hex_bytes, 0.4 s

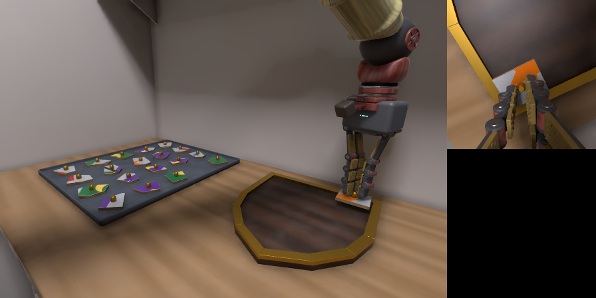R 285 212 438, 0 100 0, -45 0 89, 11. Base. Camera 265, 0 29 96, 100 -1 0

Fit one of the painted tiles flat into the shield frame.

7F47FD8748047FB81CFF2800800800
